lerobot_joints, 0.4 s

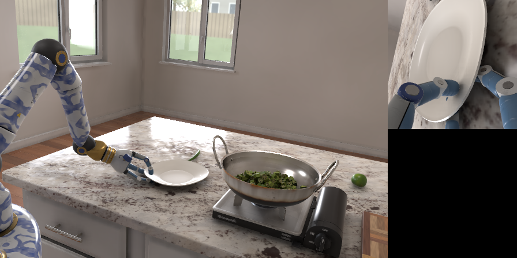R joints 47 37 2 126 -119 57 -17, 284 -482 24, -12 -90 -42, 6 42 -91, 21, tips 0 1 140, 24 13 150, -24 14 150. Torso joints 542. Camera -829 -222 535, 90 -33 -28, -32 -94 7
{"j1.pos": 47.0, "j2.pos": 37.2, "j3.pos": 2.1, "j4.pos": 125.7, "j5.pos": -119.1, "j6.pos": 56.5, "j7.pos": -16.9, "grip.pos": 15, "thumb_x.pos": 0.0, "thumb_y.pos": 0.7, "thumb_z.pos": 139.8, "index_x.pos": 23.9, "index_y.pos": 13.1, "index_z.pos": 150.3, "middle_x.pos": -23.7, "middle_y.pos": 13.7, "middle_z.pos": 149.6, "t1.pos": 542.5}

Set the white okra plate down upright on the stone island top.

{"j1.pos": 46.0, "j2.pos": 36.2, "j3.pos": 2.1, "j4.pos": 126.2, "j5.pos": -118.3, "j6.pos": 57.6, "j7.pos": -17.2, "grip.pos": 20, "thumb_x.pos": 0.0, "thumb_y.pos": 20.9, "thumb_z.pos": 121.3, "index_x.pos": 21.1, "index_y.pos": 6.8, "index_z.pos": 149.6, "middle_x.pos": -22.7, "middle_y.pos": 6.3, "middle_z.pos": 148.6, "t1.pos": 542.3}
